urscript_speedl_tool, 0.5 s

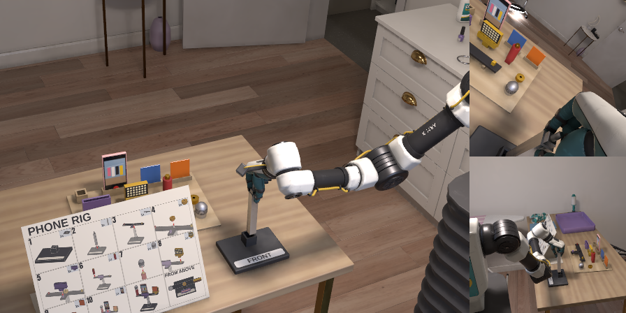R 115 1185 1489, -1 100 2, -39 -2 92, 6, tips 15 31 124, 16 60 126, 6 45 63, -10 43 56, -22 41 51. Base. Camera 1373, 3 58 81, 100 -5 0

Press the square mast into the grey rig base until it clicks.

speedl(in_tool([0.002, 0.003, 0.026, -0.05, 0.02, 0.00]), a=5)
rq_move(255)
set_thumb([0.000, 0.000, 0.000])
set_index([0.000, 0.000, 0.000])
set_middle([0.000, 0.000, 0.000])
set_ring([0.000, 0.000, 0.000])
set_little([0.000, 0.000, 0.000])
set_base([0.000, 0.000, 0.000])
